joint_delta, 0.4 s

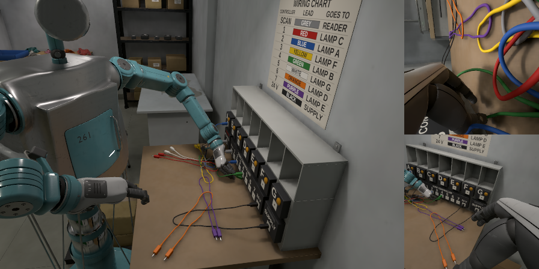R joints 69 83 -64 129 111 -46 10, 362 -199 296, -24 46 -85, 82 57 8, 96, tips 15 -12 123, 21 106 124, 4 106 125. L joints 53 67 -91 83 14 12 -6, 504 379 21, 69 14 -71, -20 98 0, 12, tips 16 -28 124, 16 -66 126, 6 -44 74. Torso joints 356. Base. Camera 683 -537 692, -30 84 -46, 93 36 3

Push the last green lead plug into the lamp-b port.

R501498500500497499503500t500500500i500500500 L538471461436481539535501t498500500i500500500m500500499 B500500500
